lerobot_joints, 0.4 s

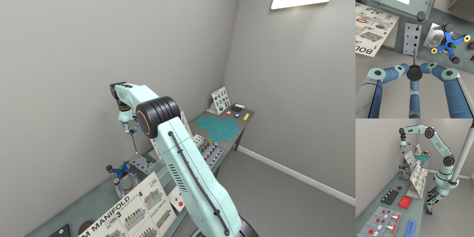R joints 8 38 56 1 82 -86, 611 -87 363, 0 0 -100, 21 98 0, 23, tips 0 -20 146, 17 9 146, -17 9 146. Torso joints 309. Base. Camera 29 143 804, 57 -63 -53, -74 -67 0
{"j1.pos": 8.3, "j2.pos": 37.6, "j3.pos": 55.5, "j4.pos": 0.8, "j5.pos": 81.7, "j6.pos": -86.0, "grip.pos": 16, "thumb_x.pos": 0.0, "thumb_y.pos": -20.1, "thumb_z.pos": 146.0, "index_x.pos": 17.0, "index_y.pos": 9.3, "index_z.pos": 145.9, "middle_x.pos": -16.7, "middle_y.pos": 9.4, "middle_z.pos": 145.8, "t1.pos": 309.3, "forward.pos": 0.0, "left.pos": 0.0, "turn_left.pos": 0.0}

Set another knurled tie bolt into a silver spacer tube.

{"j1.pos": 6.0, "j2.pos": 33.4, "j3.pos": 55.9, "j4.pos": 0.6, "j5.pos": 85.3, "j6.pos": -99.8, "grip.pos": 6, "thumb_x.pos": 0.0, "thumb_y.pos": -4.2, "thumb_z.pos": 138.6, "index_x.pos": -3.1, "index_y.pos": -2.2, "index_z.pos": 134.6, "middle_x.pos": 4.1, "middle_y.pos": -2.8, "middle_z.pos": 133.7, "t1.pos": 309.3, "forward.pos": 0.0, "left.pos": 0.1, "turn_left.pos": 0.0}
